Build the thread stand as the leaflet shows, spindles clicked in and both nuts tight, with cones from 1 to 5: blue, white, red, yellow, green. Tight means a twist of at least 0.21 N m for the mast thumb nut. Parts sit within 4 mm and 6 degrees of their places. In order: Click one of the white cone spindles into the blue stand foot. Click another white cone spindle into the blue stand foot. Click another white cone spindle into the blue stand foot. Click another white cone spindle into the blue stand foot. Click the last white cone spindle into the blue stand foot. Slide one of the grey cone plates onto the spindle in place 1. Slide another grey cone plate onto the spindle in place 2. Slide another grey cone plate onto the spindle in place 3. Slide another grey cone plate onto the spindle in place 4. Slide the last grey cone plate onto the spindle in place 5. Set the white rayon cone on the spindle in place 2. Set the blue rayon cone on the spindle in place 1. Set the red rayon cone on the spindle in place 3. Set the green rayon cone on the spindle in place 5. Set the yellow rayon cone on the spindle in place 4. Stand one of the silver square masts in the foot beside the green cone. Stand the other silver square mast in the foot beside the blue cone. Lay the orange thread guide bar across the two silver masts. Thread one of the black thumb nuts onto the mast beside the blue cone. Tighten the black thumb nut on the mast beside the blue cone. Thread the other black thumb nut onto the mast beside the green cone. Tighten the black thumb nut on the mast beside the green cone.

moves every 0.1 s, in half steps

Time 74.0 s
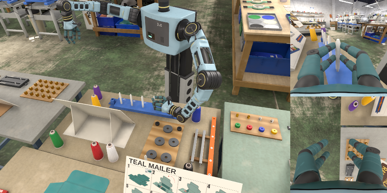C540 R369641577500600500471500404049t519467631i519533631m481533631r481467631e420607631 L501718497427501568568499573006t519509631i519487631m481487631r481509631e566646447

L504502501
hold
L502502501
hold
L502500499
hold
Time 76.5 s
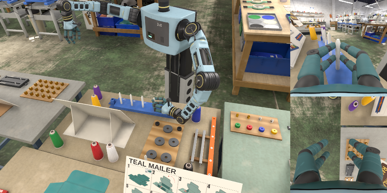C540 R369640578500600500471500404049t519467631i519533631m481533631r481467631e420607631 L501721497427501568568499573006t519509631i519487631m481487631r481509631e565649448

L504518499
L504520499
L502500499500500500500t499476486i500535477m500533478r500466476
L504498499499500498500
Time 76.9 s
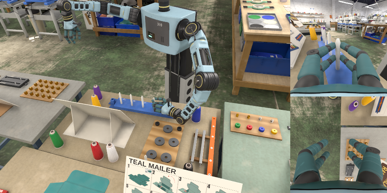C540 R369641578500600500471500404049t519467631i519533631m481533631r481467631e420606631 L501721497426500568568500574006t519509631i519487631m481487630r481509631e564650449

hold
hold
hold
hold
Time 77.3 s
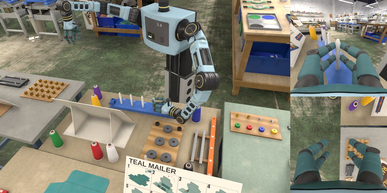C540 R369641577500600500471500404049t519467631i519533631m481533631r481467631e420607631 L501721497427501568568499574006t518509631i519487631m481487630r481509631e565649448

L502500501
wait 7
L504500499t500479488i500532480m500531481r500469479
L507502498t500490495i500516493m500515493r500485492
Lt500501500i500499500m500499500r500501500
L507502498t500503500i500497500m500498500r500503500
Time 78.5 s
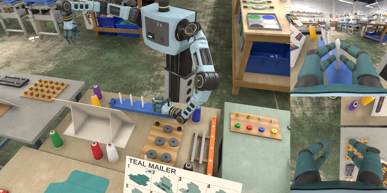C540 R369641577500600500471500404049t519467631i519533631m481533631r481467631e420607631 L501721497426501568568499574008t518510631i519486631m481486631r481510631e565649448

L513498489t500504500i500496500m500496500r500504500
L522496479t500511500i500491500m500490500r500512500
L533486461500496500500r500511500
L538480444500490500500t500506500i500497500m500496500r500507500
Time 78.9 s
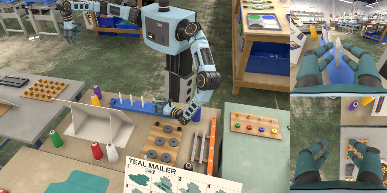C540 R369640577500600500471500404049t519467631i519533631m481533631r481467631e420607631 L504721494426501567567499574025t518520631i519478631m481478631r481519631e567647448

L535474423500478500500m500501500
L529470406499468502500
L520470396499460502500
L511470389499456502500
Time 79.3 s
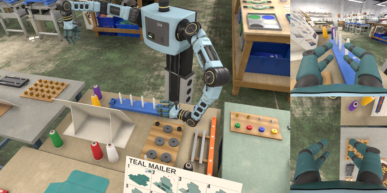C540 R369640577500600500471500404049t519467631i519533631m481533631r481467631e420607631 L509716479416502555555500584026t518521631i519478631m481478631r481521631e576641447

L504472385499454502500
L500474384499452502500
L498478385501452502500
L497480387502452501500
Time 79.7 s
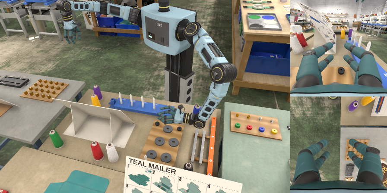C540 R369640577500600500471500404049t519467631i519533631m481533631r481467631e420607631 L508711458405501530530500595026t518521631i519479631m481479631r481521631e582637447

L495484387500450500500
L493488388500450500500
L489494389499450502500e496502499
L488500391499452502500e490508499
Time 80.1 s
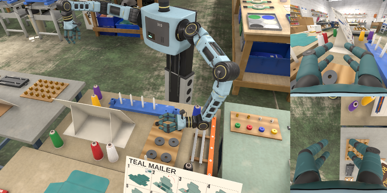C540 R369640577500600500471500404049t519467631i519533631m481533631r481467631e420607631 L507709438400501502502500600026t518521631i519479631m481479631r481521631e584636448

L484506392500452500500e482512497
L483510394500450500500
L481518395500450500500
L478526399500450500500
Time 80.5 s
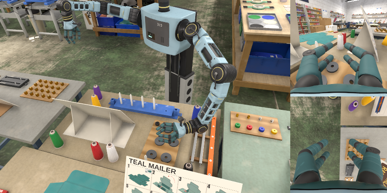C540 R369640577500600500471500404049t519467631i519533631m481533631r481467631e420607631 L504711418403501475475500597026t518521631i519479631m481479631r481521631e581639448

L474534404500452500500
L472538412500456500500
L469538430500466500500
L467534446501476498500
